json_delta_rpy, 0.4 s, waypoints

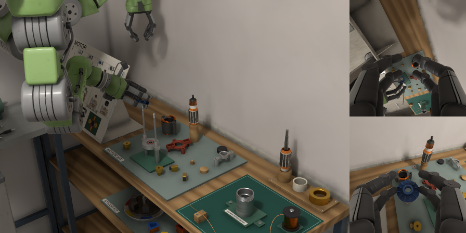R 498 67 179, 80 -19 -57, -24 -97 0, 41, tips 18 -29 146, 18 29 146, -18 30 147, -18 -30 147. L 606 226 338, 0 0 -100, 91 -42 0, 21, tips 18 19 147, 18 -18 146, -18 -18 147, -18 18 147. Base. Camera -329 -1300 927, 51 73 -46, 81 -59 -5

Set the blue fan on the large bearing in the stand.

{"right": {"position": {"x": -25.4, "y": -56.3, "z": 64.8}, "rotation": {"roll": 0.2, "pitch": 0.7, "yaw": -20.5}, "thumb": {"thumb_x": 0.0, "thumb_y": -0.2, "thumb_z": 0.0}, "index": {"index_x": 0.0, "index_y": 0.8, "index_z": -0.3}, "middle": {"middle_x": 0.0, "middle_y": -5.7, "middle_z": -1.1}, "ring": {"ring_x": 0.0, "ring_y": 6.0, "ring_z": -1.0}}, "left": {"position": {"x": -0.1, "y": 0.0, "z": 0.1}, "rotation": {"roll": 0.1, "pitch": 0.0, "yaw": 0.0}, "index": {"index_x": 0.0, "index_y": -0.2, "index_z": 0.1}, "middle": {"middle_x": 0.0, "middle_y": -0.1, "middle_z": -0.8}, "ring": {"ring_x": 0.0, "ring_y": 0.3, "ring_z": 0.1}}, "base": {"forward": -0.2, "left": 0.0, "turn_left": 0.0}}
